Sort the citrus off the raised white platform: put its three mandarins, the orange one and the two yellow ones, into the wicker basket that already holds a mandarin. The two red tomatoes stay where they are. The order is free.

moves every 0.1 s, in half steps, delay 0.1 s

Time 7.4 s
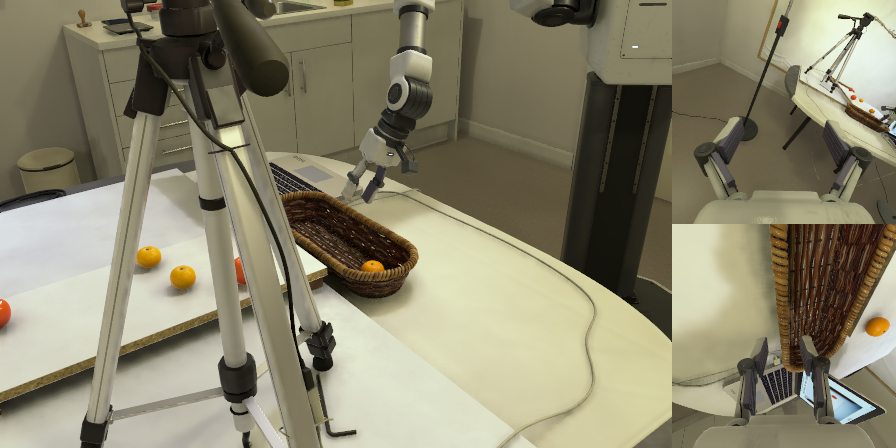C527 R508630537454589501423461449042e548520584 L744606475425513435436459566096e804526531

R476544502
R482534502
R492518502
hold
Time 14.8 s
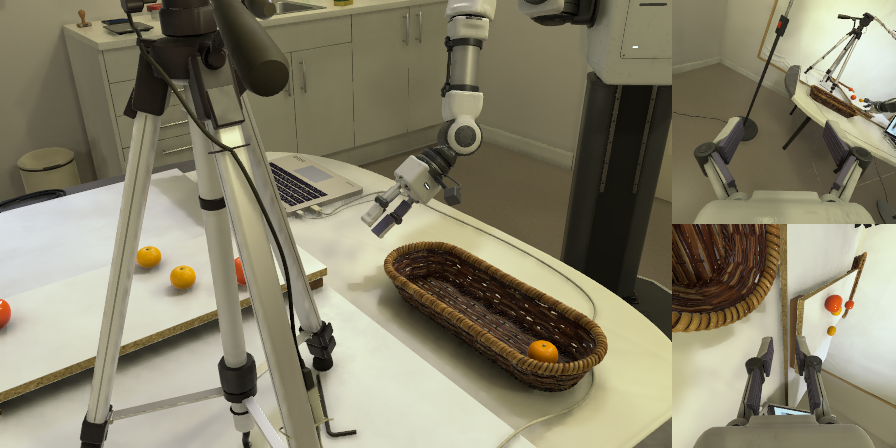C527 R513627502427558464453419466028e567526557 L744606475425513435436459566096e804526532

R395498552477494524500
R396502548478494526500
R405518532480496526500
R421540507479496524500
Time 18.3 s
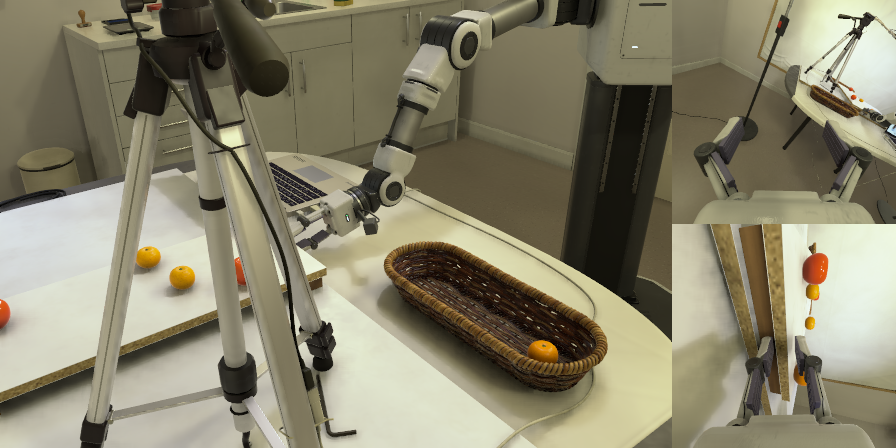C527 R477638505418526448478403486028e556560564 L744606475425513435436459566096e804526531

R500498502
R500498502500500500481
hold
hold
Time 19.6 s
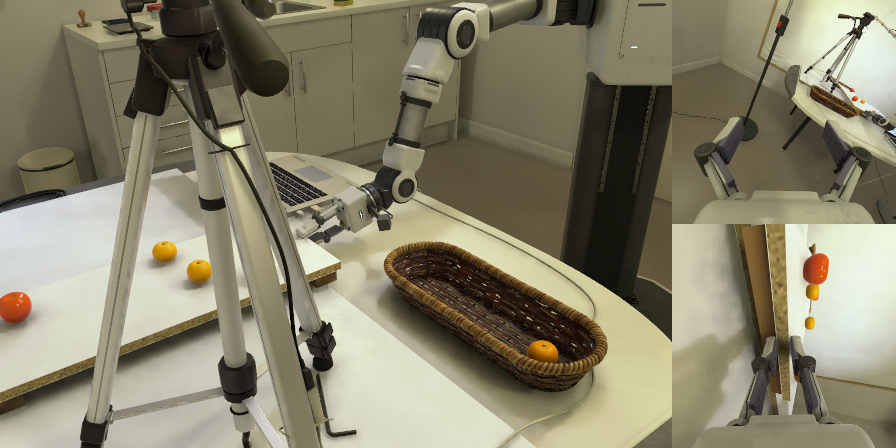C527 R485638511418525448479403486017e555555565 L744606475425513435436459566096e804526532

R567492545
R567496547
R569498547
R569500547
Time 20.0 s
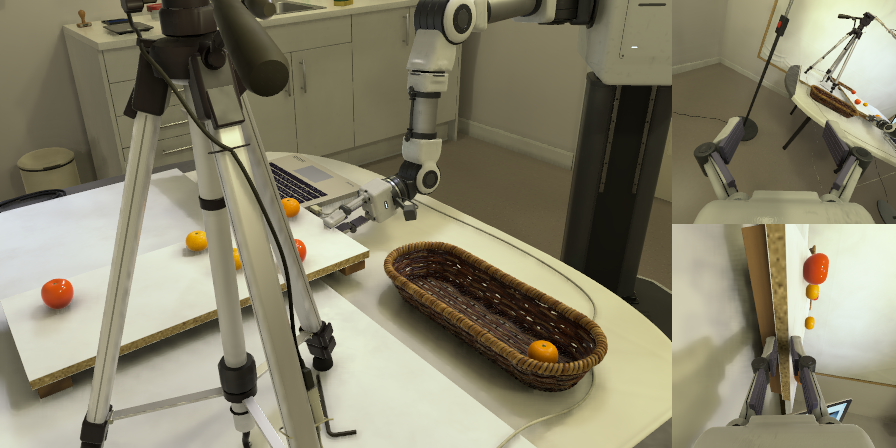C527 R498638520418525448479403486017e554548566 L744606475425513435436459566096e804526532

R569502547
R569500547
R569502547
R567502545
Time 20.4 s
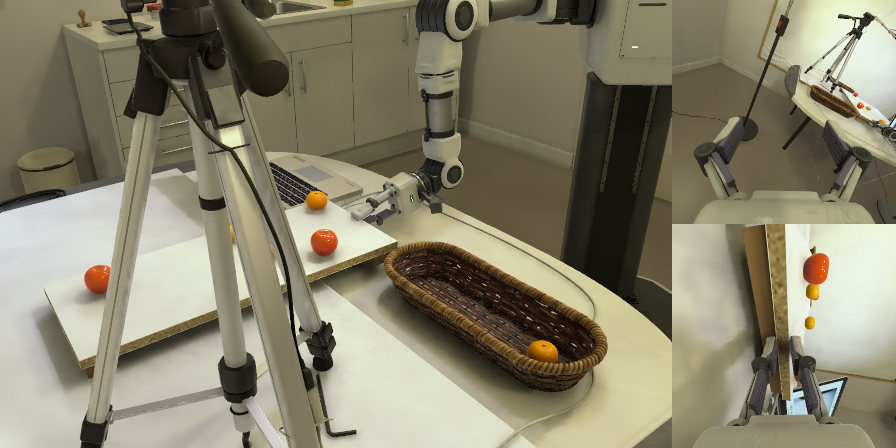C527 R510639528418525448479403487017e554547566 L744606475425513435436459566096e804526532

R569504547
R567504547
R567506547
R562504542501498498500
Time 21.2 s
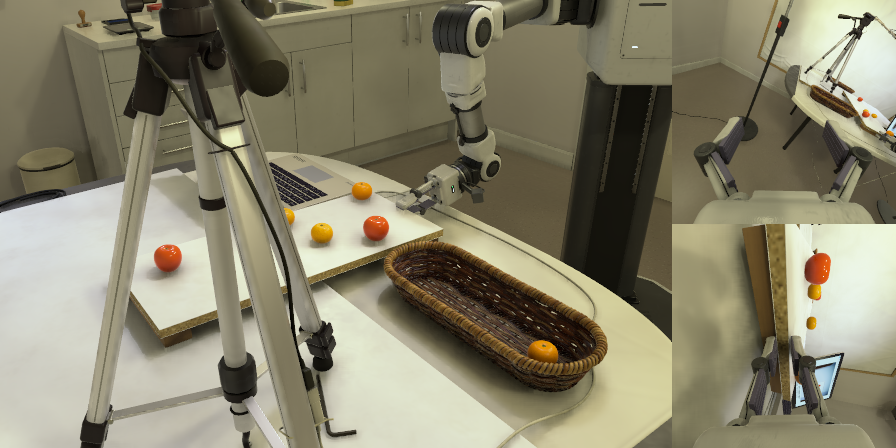C527 R534642545418525448479403487017e561553558 L744606475425513435436459566096e804526532

R508508506
hold
R502496501
R502496501501498496500
hold
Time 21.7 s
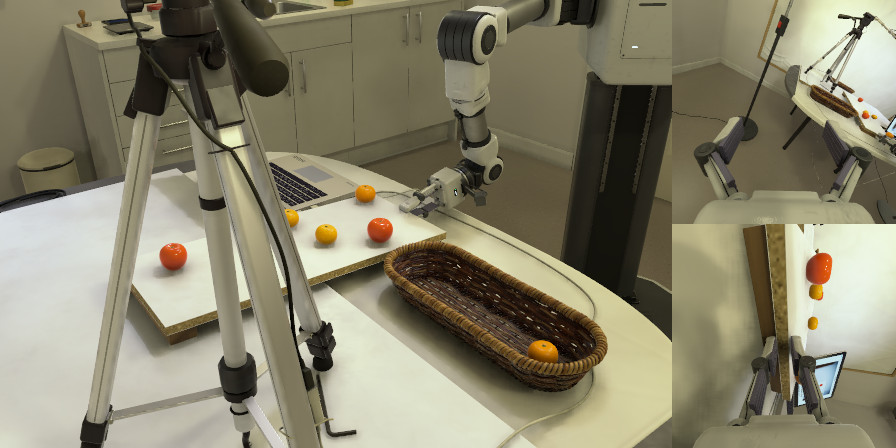C527 R535644546418525448479403487017e563556557 L744606475425513435436459566096e804526532

hold
R502496501501498496500
hold
hold
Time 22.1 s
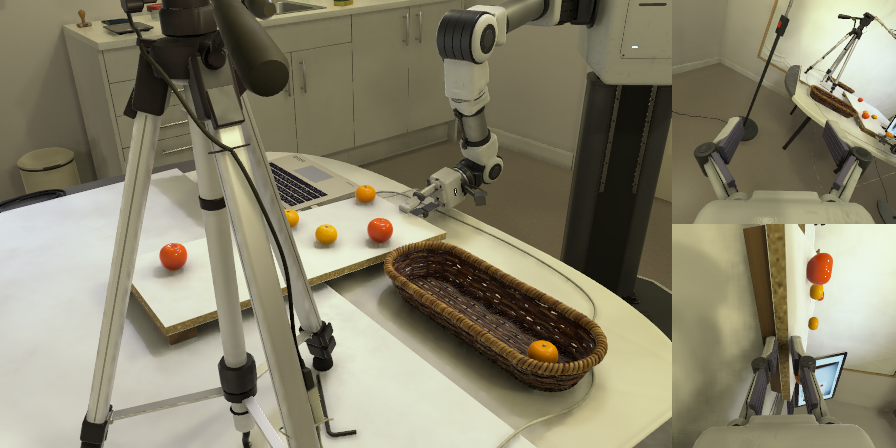C527 R536645546418526448479403486017e563556557 L744606475425513435436459566096e804526532

R502498501500500500510
hold
hold
hold
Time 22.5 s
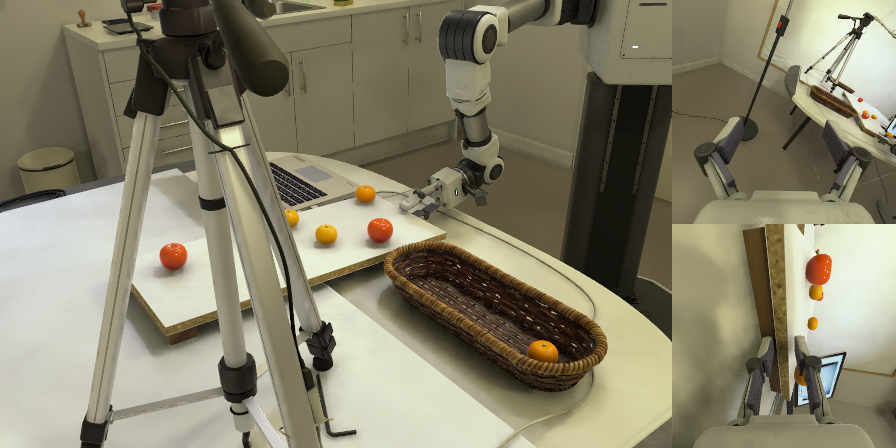C527 R536644546418525448479403486027e563556556 L744606475425513435436459566096e804526531

R508498508500500498500
R523496519
R528480522492510494500
R518458516484524483500
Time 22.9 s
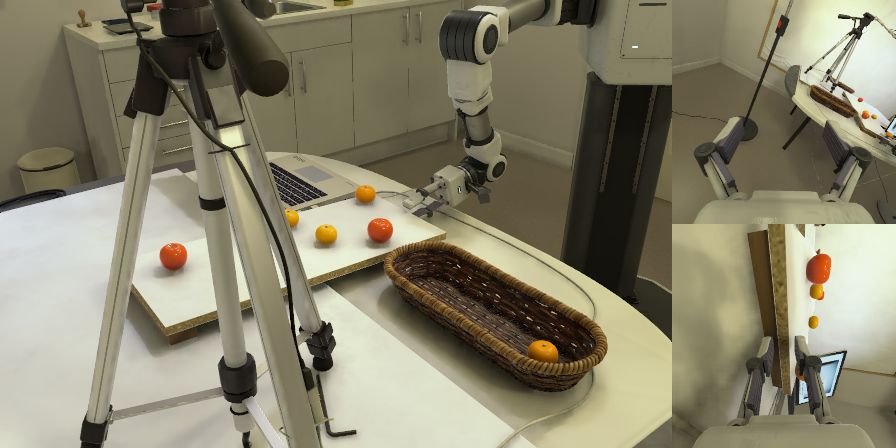C527 R539644548418526449478403487027e564556556 L744606475425513435436459566096e804526531

R508438508473534476500
R499432506471540472500
R494438508471542472538
R483450508470542470500
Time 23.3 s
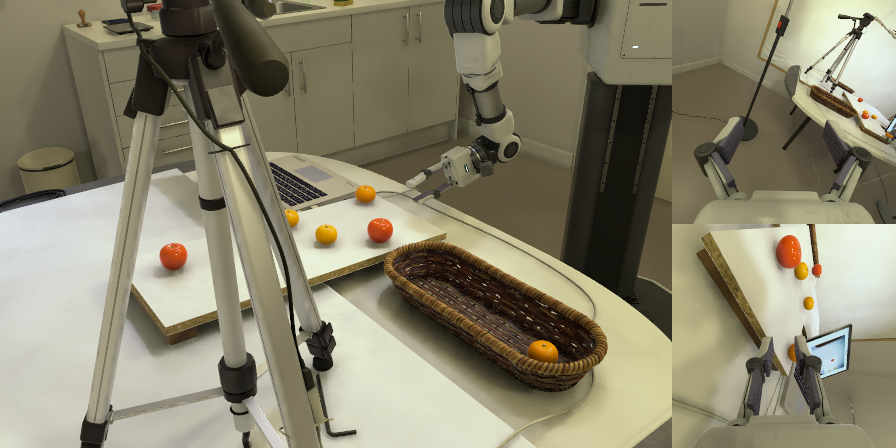C527 R540632549413533463461408510027e565543555 L744606475425513435436459566096e804526531

R475460508468542471500
R471468507468542471500
R471472507469544473500
R471472507471542472500
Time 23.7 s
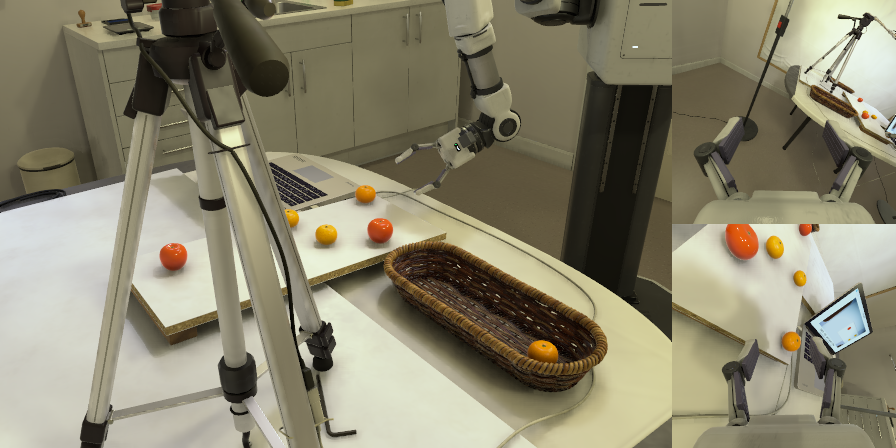C527 R536625551412543478452421538065e561527562 L744606475425512435436459566096e804526531

R471474507470542470500
R471476509470542470500
R474482511470542470500
R476486512471540472500
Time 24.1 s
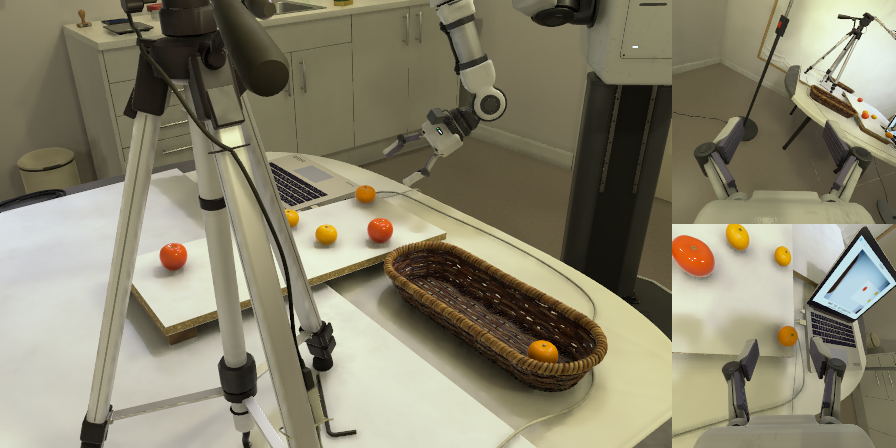C527 R530620552420559495455445570065e554516576 L744606475425512435436459566096e804526531

R476492512469540473500
R479500513469540473500
R481504515470540470500
R481506515470542470500
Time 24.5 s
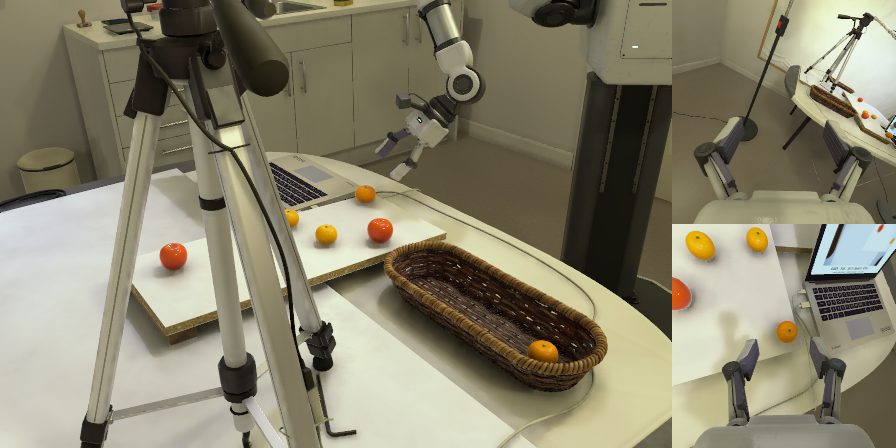C527 R525619554433574501469470590065e545515594 L744606475425513435436459566096e804526531

R483508514471540472500
R483508514473538476500
R487506514476532479500
R490502511482522484500
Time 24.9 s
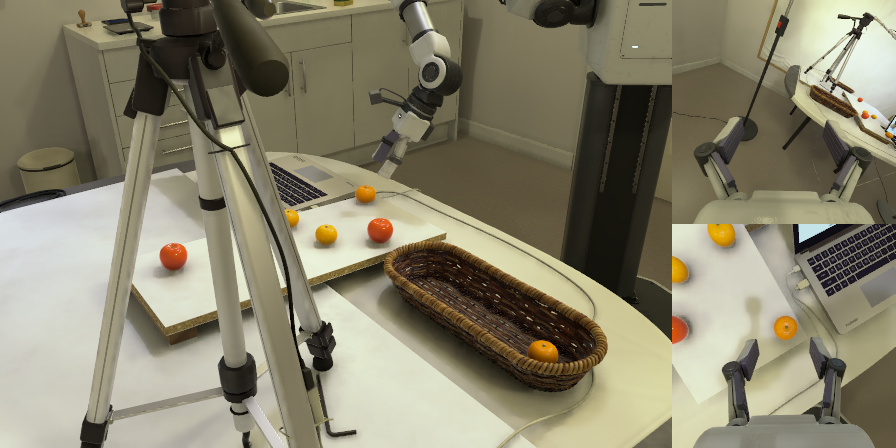C527 R522621557449586502493493599065e538521611 L744606475425513435436459566096e804526531

R494500508489512490500
hold
R500498502500502500500
hold
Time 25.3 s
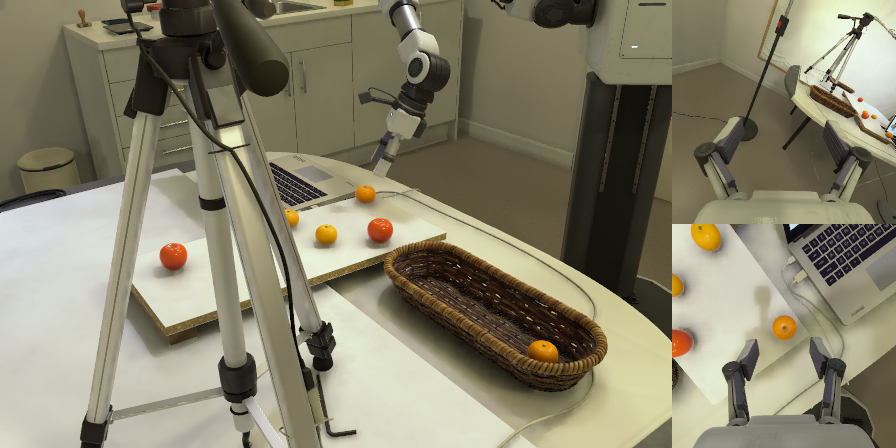C527 R520622557455589500500500600065e535528621 L744606475425513435436459566096e804526531

hold
hold
hold
R501498506
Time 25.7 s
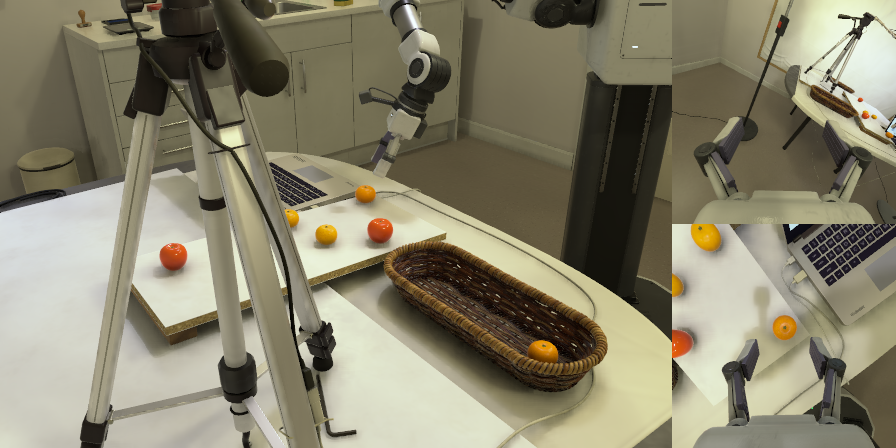C527 R521622557454589501501500600065e535528621 L744606475425513435436459566096e804526531

hold
hold
hold
R495508503
R488522503
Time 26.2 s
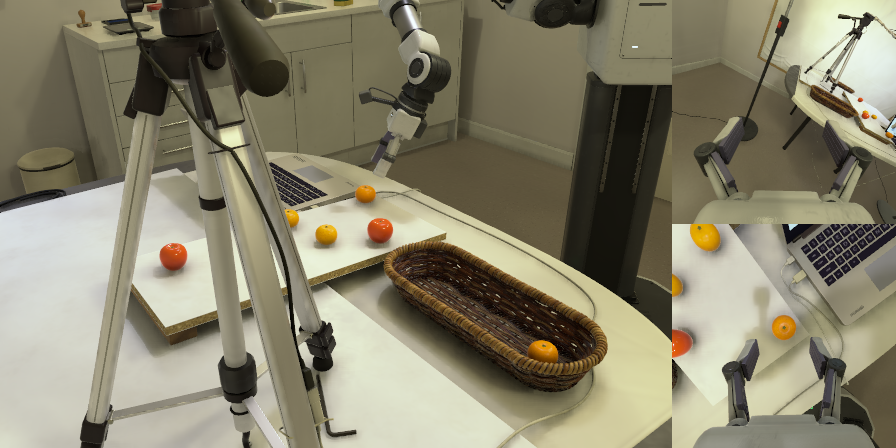C527 R521622558454589500501500600065e535528621 L744606475425513435436459566096e804526531

R480540501
R475550500498502500500
R475548500
R478540501
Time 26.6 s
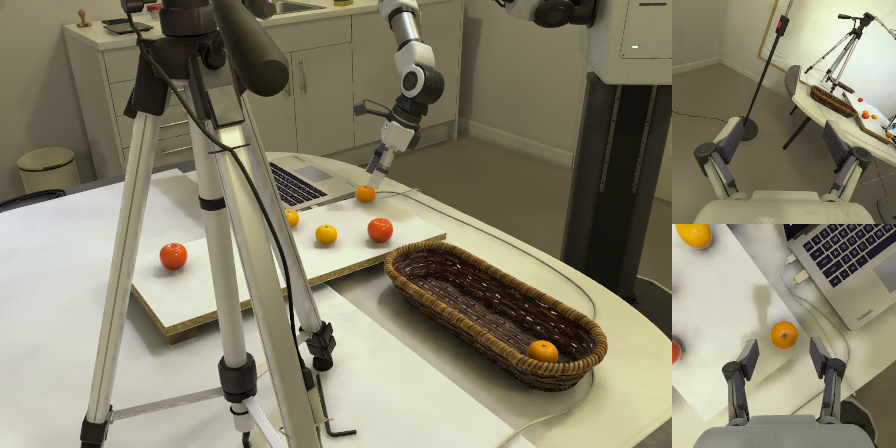C527 R517629557454589501501500600065e535527615 L744606475425513435436459565096e804526531

R484530502
R488524503
R495512503
R499502502
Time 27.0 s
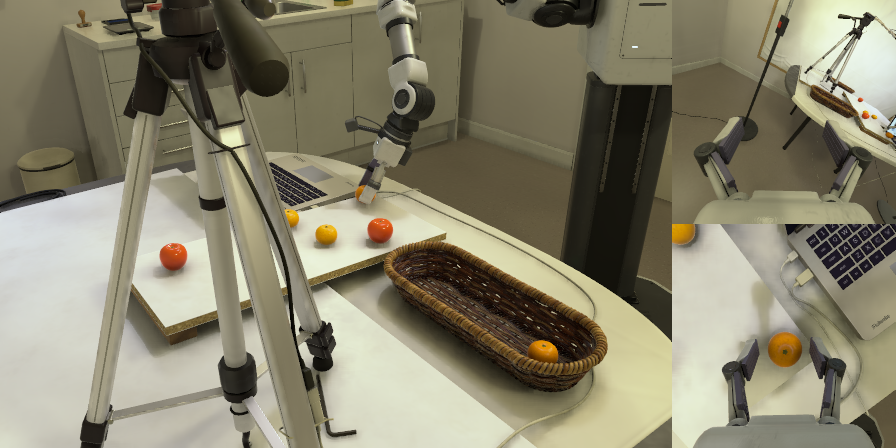C527 R513636557454589501502500600065e536528608 L744606475425513435436459566096e804526531

hold
R500496502500500500473
hold
hold
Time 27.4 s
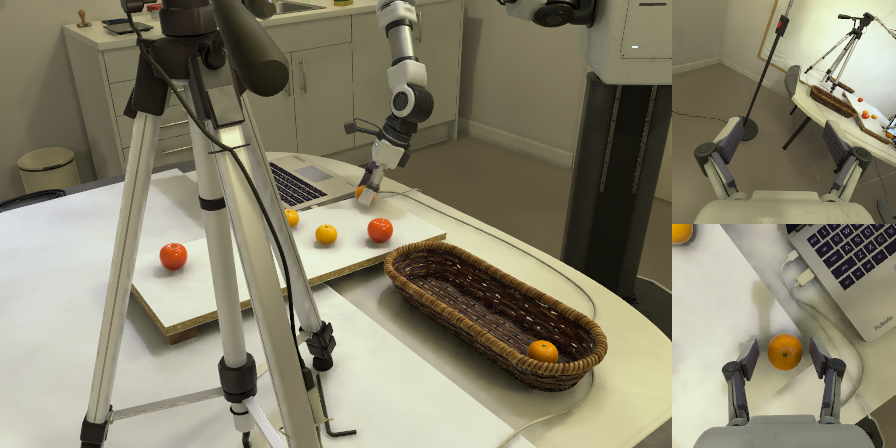C527 R512638557454589500502500600065e536528608 L744606475425513435436459566096e804526531

hold
hold
hold
hold
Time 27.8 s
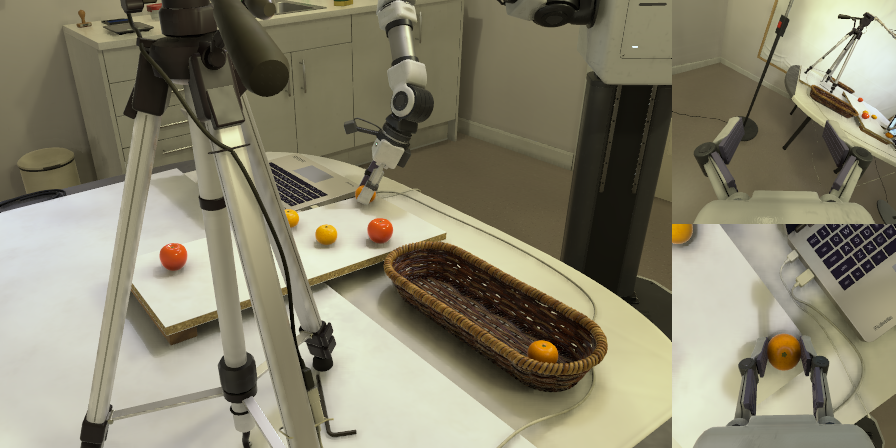C527 R512637557454589501502500600040e536528608 L744606475425513435436459566096e804526531

hold
R500500502
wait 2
R502480500500498500500
R502458493500494500500
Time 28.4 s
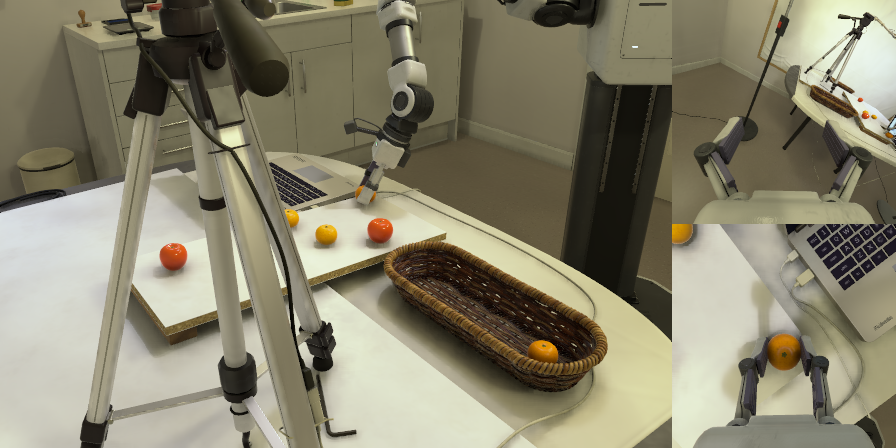C527 R512637557454589501502500600040e537528607 L744606475425513435436459566096e804526531

R507432480500490500500
R514422464500484500500
R521436433500480502500
R529464407500478502500
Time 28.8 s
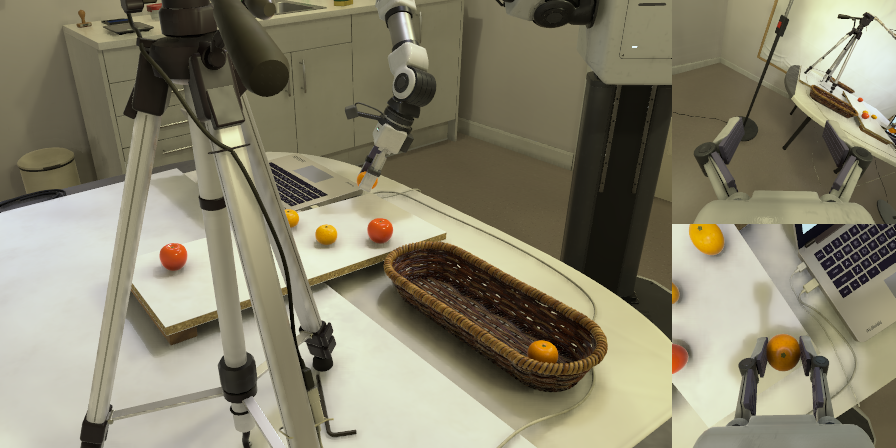C527 R513628554455589498497500600040e536525613 L744606475425513435436459566096e804526531

R534488389500478500500
R537496384500478498500
R536498386500478498500
R536496388498478500500
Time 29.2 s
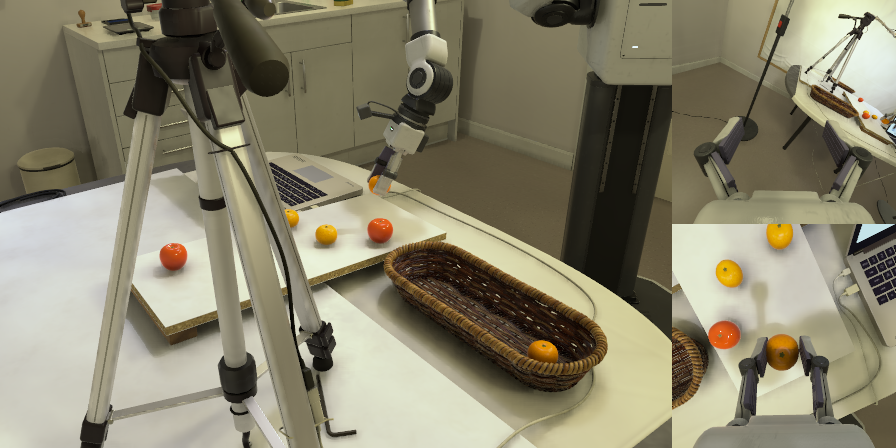C527 R520622532455589492480499598040e549513587 L744606474425513435436459565096e803526531

R536496386498478500500
R536496386498476499500
R535498384498476499500
R534500387498478499500
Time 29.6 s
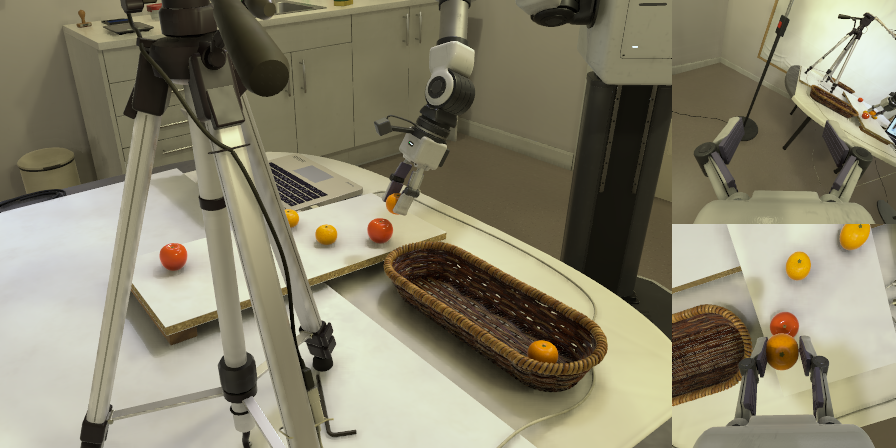C527 R527622509457589485466499594040e565513566 L744606475425513435436459565096e804526532

R533504389498478499500
R532516393498478499500
R523550424498484500500
R512584458498490500500
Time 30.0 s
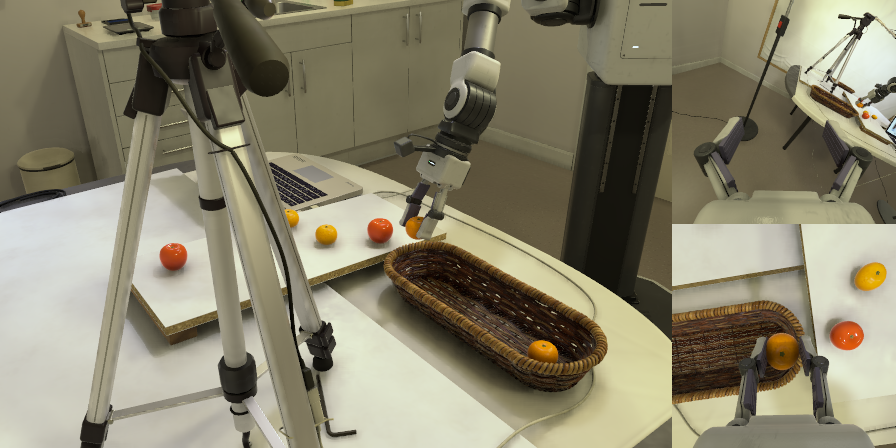C527 R533624486460589479452499588040e577521552 L744606475425513435436459565096e804526532

R504592484
R500580498
R499558504
R499540504
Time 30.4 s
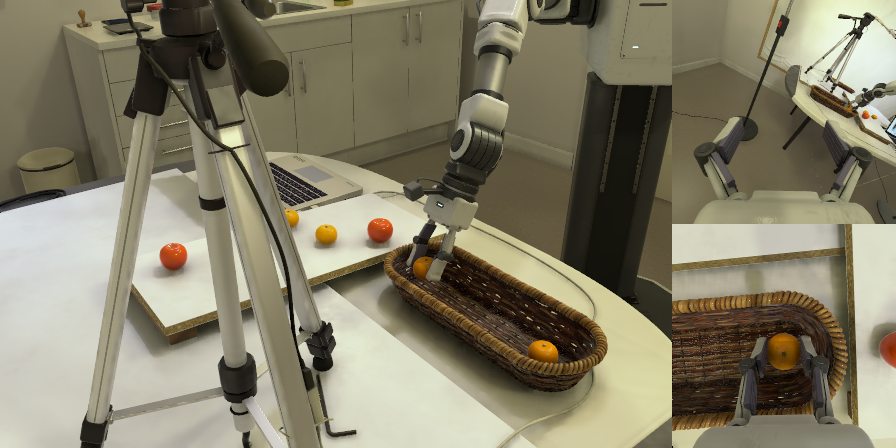C527 R535640480461589477448499585040e581537545 L744606474425513435436459565096e804526532

R499518504
hold
R499498504498500500500
hold
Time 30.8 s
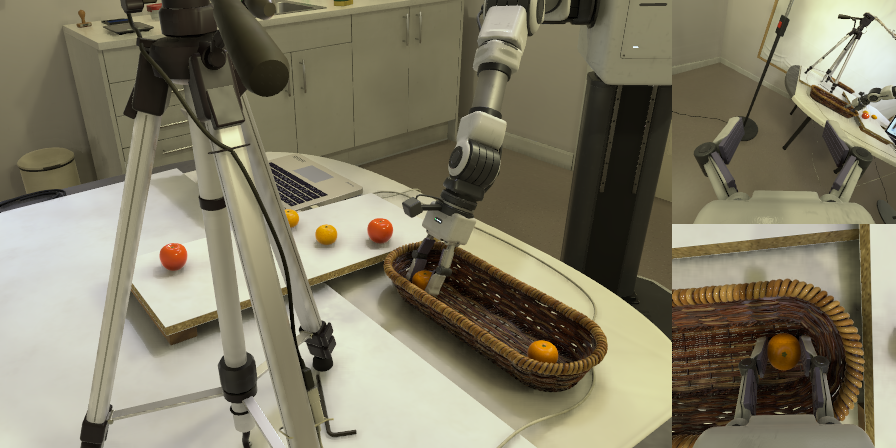C527 R535646480461589477448500586040e581542544 L744606475425513435436459566096e804526532

hold
hold
R500498502500500500512
hold
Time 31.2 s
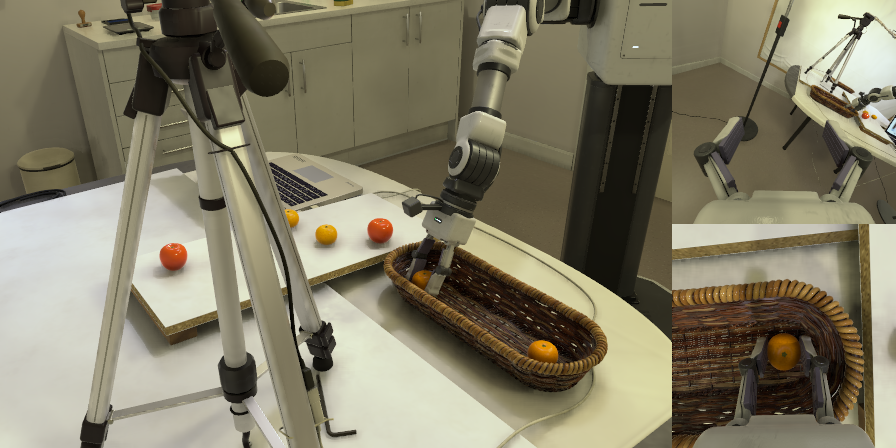C527 R535646480461589476448500586040e581542544 L744606475425513435436459566096e804526532

R501498504
hold
R501488504
R501470504
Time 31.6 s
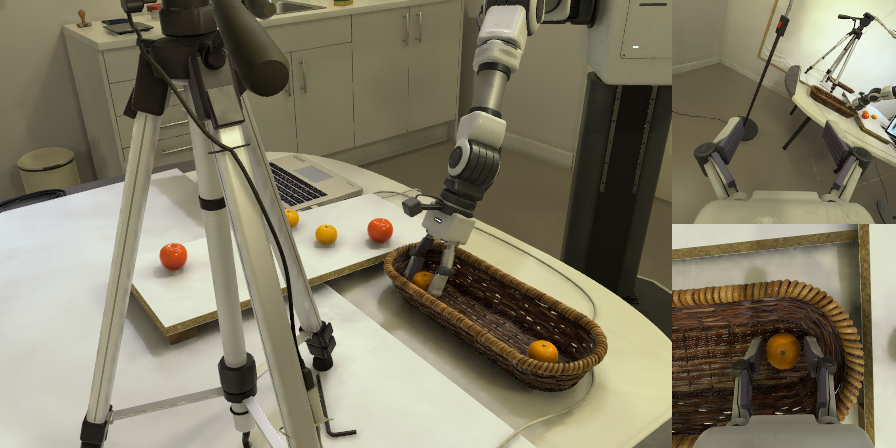C527 R535646480461589476448500585052e581542544 L744606475425513435436459566096e804526532

R501440504
R499414504
R485402516500502500512
R464410538499502502500
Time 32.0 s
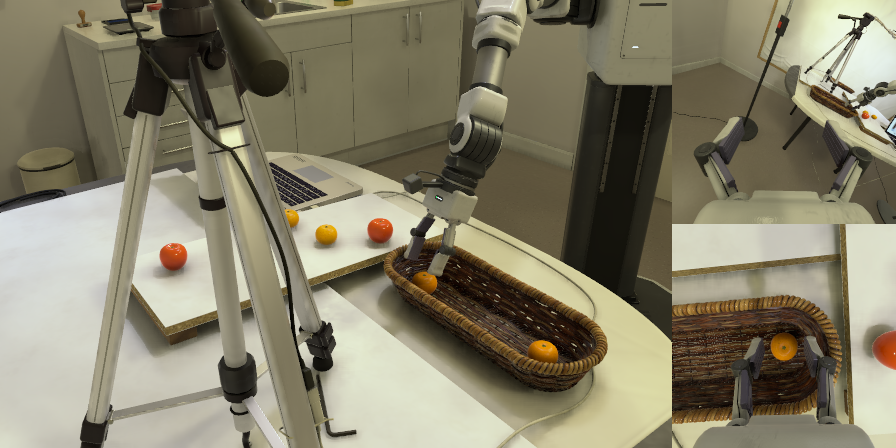C527 R535633480461589476448500585052e580533546 L744606475425513435436459566096e804526532

R441434560499502504500
R422466575497502505500
R413486581498502507500
R409494584498502507500
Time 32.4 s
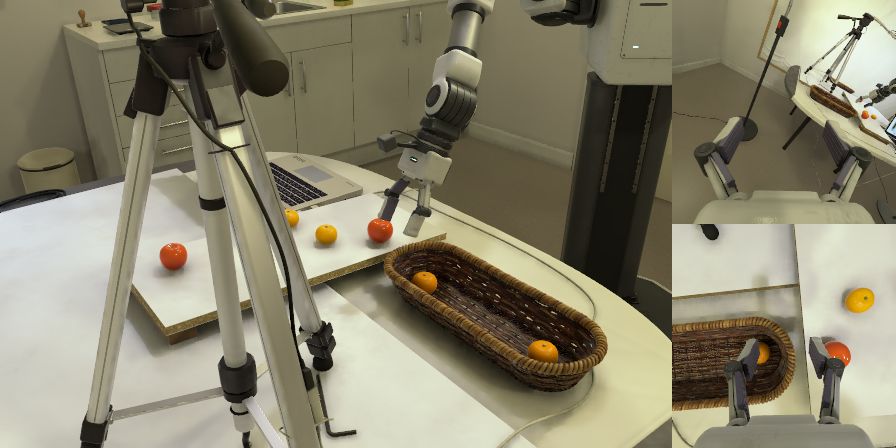C527 R522622492458587475449500586064e571520557 L744606475425512435436459566096e804526532

R415494581498504507500
R420494577498504507500
R434494566498502507500
R450496549497502505500
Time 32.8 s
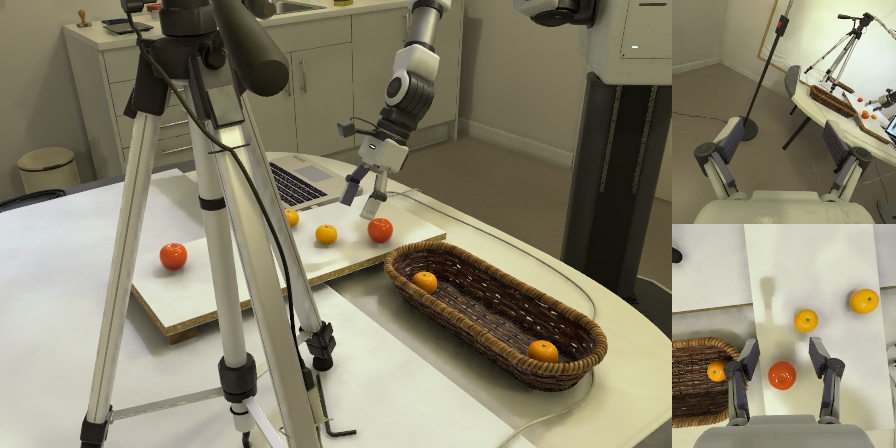C527 R505621507454585473450500587064e557519571 L744606475425513435436459566096e804526532

R470496530
R489496513500502502500
hold
R502498501
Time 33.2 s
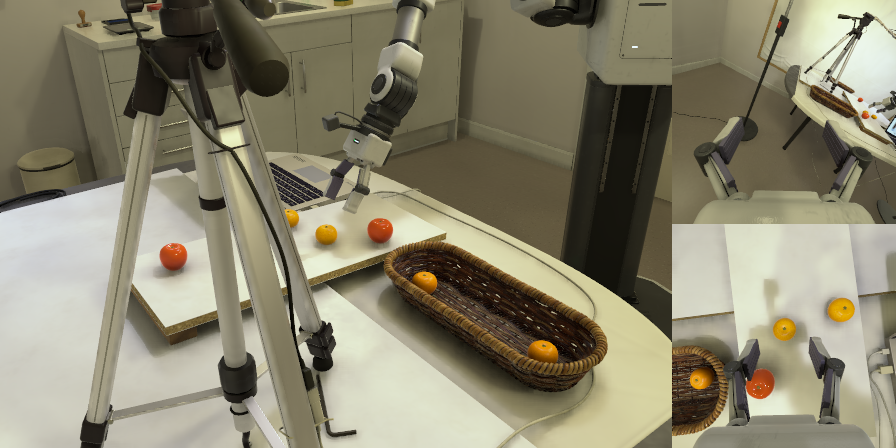C527 R500620512453584473451500587064e551520578 L744606475425513435436459566096e804526531

hold
R500500502
R496510499
R491522496
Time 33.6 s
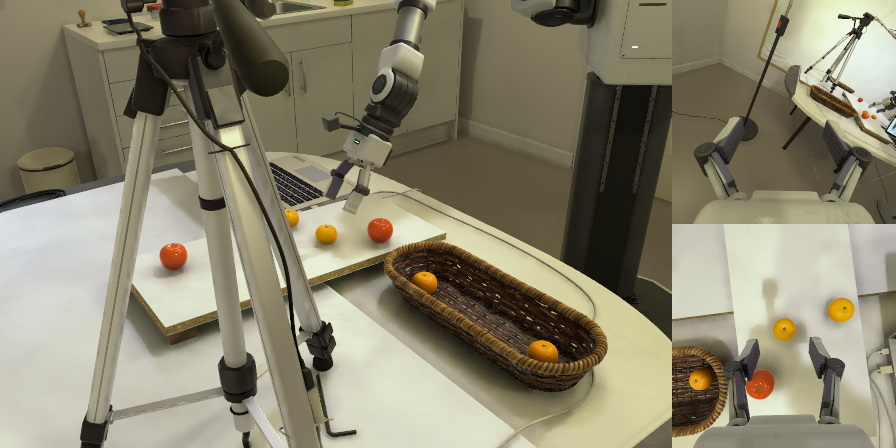C527 R500621512453584473451500587064e551520578 L744606475425513435436459566096e804526531

R484538492
R477548489
R474548488
R479540489
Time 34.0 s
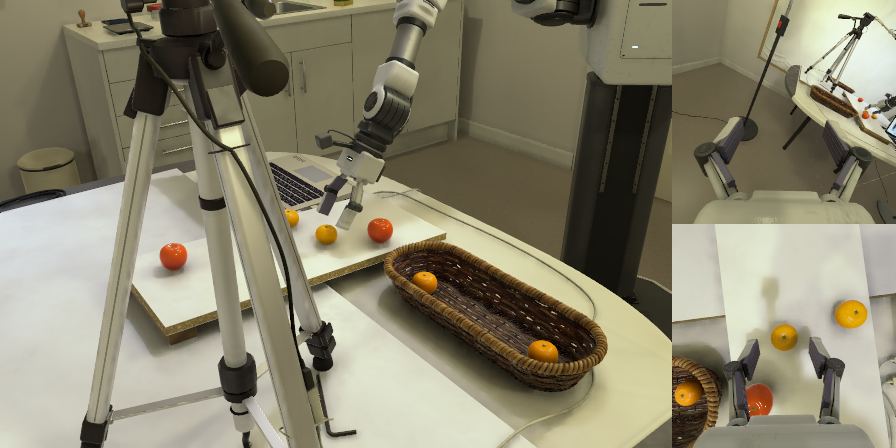C527 R496628510453584474451500587064e552527573 L744606475425513435436459565096e804526532

R484530492
R488522495
R493510498498498500500
hold
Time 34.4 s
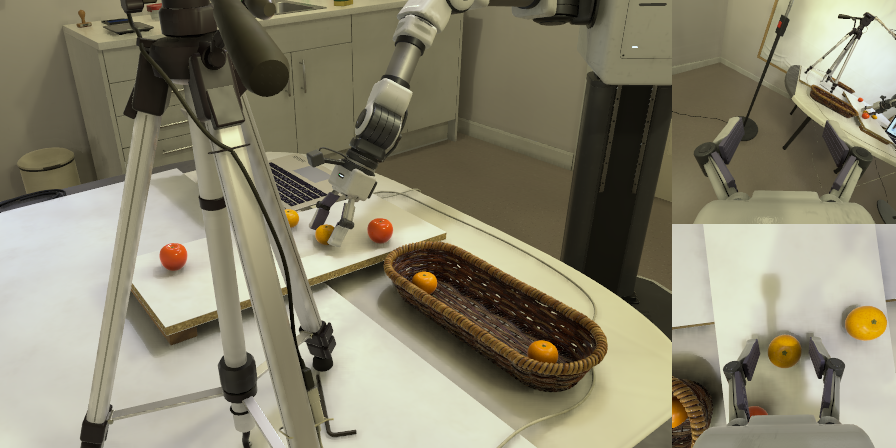C527 R492635508453584474451500587064e554535568 L744606475425513435436459566096e804526532

hold
R503498503500500502472
R503498503
hold
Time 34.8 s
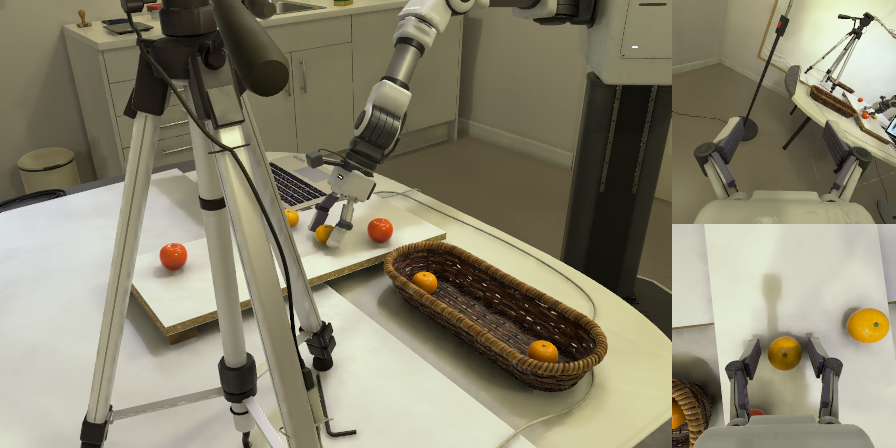C527 R492636507453584473450500587053e554536568 L744606475425513435436459566096e804526532

hold
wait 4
R503498505
hold
hold
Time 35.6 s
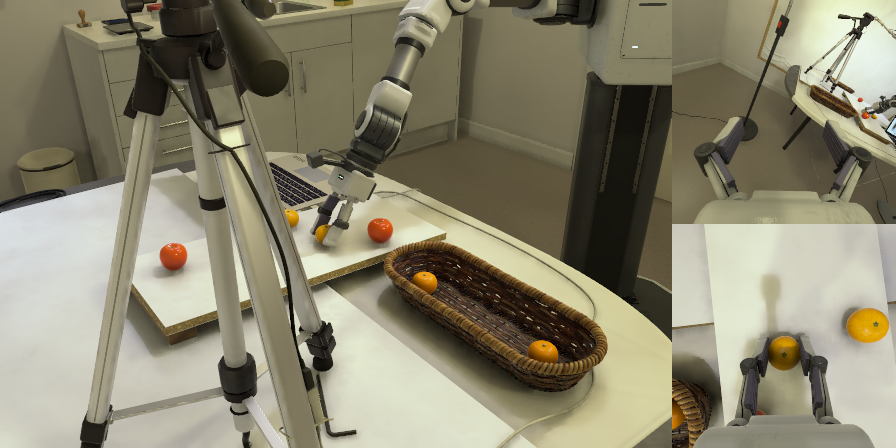C527 R492635507452584473450500587037e554536568 L744606475425513435436459566096e804526532

hold
R504478501
R510456498
R522430488500498498500
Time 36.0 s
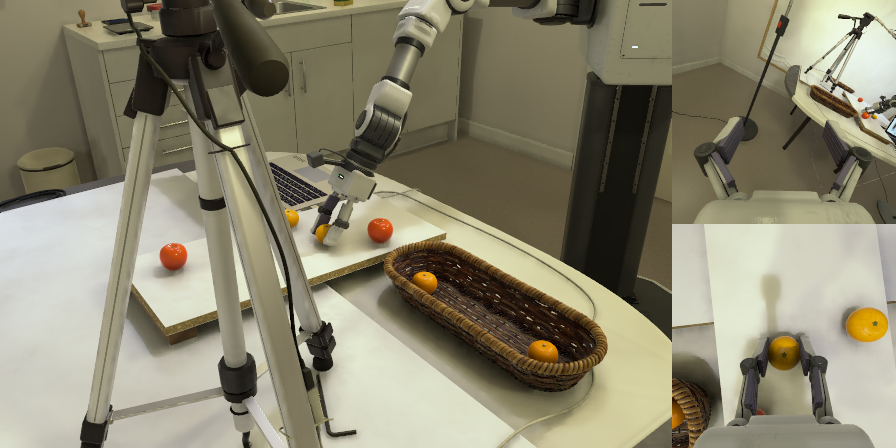C527 R492635508452584473450500587037e554535568 L744606475425513435436459566096e804526532

R536420479
R562436458
R584466440502496500500
R596490431
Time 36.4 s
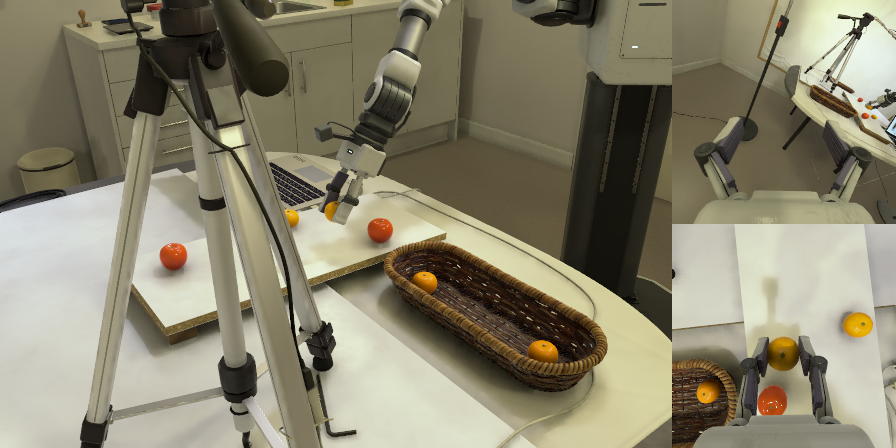C527 R499621503453584472449500586037e556524569 L744606475425513435436459566096e804526532

R596498429501496498500
R596498431500496498500
R596498431500496498500
R596498431500496498500
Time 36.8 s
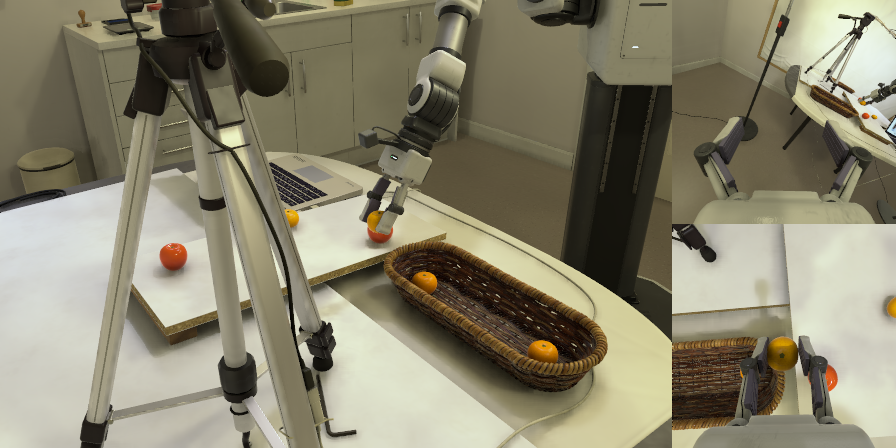C527 R518620488455585472447499585037e569522557 L744606474425513435436459565096e804526531

R596500431501496498500
R592512432501494498500
R584528438
R558564459
